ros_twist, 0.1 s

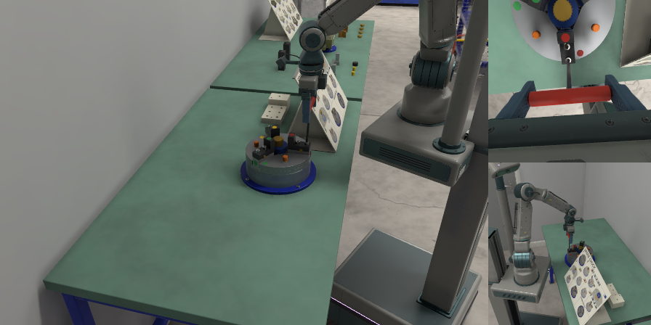R 279 348 1077, -1 -1 -100, 39 -92 0, 95. Base. Camera -357 1366 1679, 56 -62 -55, -76 -65 -4

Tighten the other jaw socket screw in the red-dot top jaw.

twist: {linear: {x: -0.005, y: 0.007, z: 0.000}, angular: {x: 0.02, y: 0.02, z: -1.93}}
gripper: {position: 0.085}
cmd_vel: {linear: {x: 0.000, y: 0.000}, angular: {z: 0.00}}
